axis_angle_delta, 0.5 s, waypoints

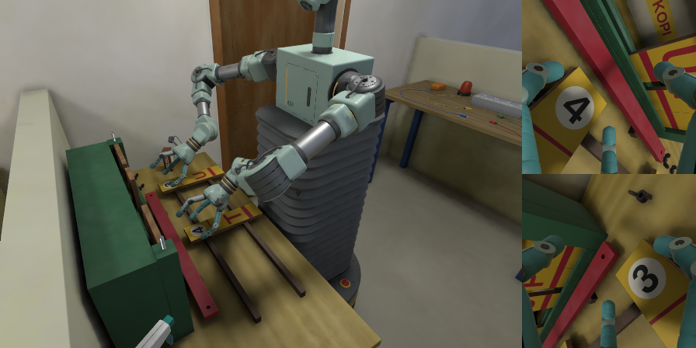R 512 -314 93, 82 0 -57, -57 1 -82, 102, tips 0 -59 147, 51 30 147, -52 29 147. L 517 2 83, 82 -1 -57, 57 -1 82, 103, tips 0 59 147, 52 -30 147, -52 -29 147. Base. Camera 729 764 764, -44 -71 -55, -85 53 0

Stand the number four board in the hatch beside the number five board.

right position: 0.0 0.0 0.0; rotation: -0.99 -0.10 0.02 0.1; thumb: 0.0 0.0 0.0; index: 0.0 0.0 0.0; middle: -0.1 0.0 0.0
left position: 1.1 0.0 -3.1; rotation: 0.07 0.08 -0.99 0.5; thumb: 0.0 0.1 0.0; index: 0.1 0.0 0.0; middle: 0.0 0.1 0.0
base: 0.0 0.0 0.0
